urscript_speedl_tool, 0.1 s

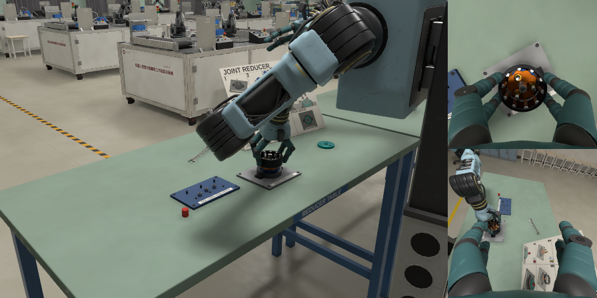R 188 180 1286, -69 57 -44, -64 -21 74, 112, tips 19 -66 131, 19 66 131, -19 66 131, -19 -66 131. L 133 461 1095, -8 95 30, 97 0 26, 60, tips 19 39 131, 19 -38 131, -19 -38 131, -19 39 131. Base. Camera 525, 0 37 93, 100 1 0

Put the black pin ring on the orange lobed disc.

speedl(in_tool([0.000, 0.000, 0.000, 0.00, 0.00, 0.00]), a=5) # right
rq_move(0) # right
set_thumb([0.000, 0.000, 0.000]) # right
set_index([0.000, 0.000, 0.000]) # right
set_middle([0.000, 0.000, 0.000]) # right
set_ring([0.000, 0.000, 0.000]) # right
speedl(in_tool([-0.006, 0.001, 0.019, 0.00, 0.00, 0.00]), a=5) # left
rq_move(150) # left
set_thumb([0.000, 0.000, 0.000]) # left
set_index([0.000, 0.000, 0.000]) # left
set_middle([0.000, 0.000, 0.000]) # left
set_ring([0.000, 0.010, 0.000]) # left
set_base([0.000, 0.000, 0.00])
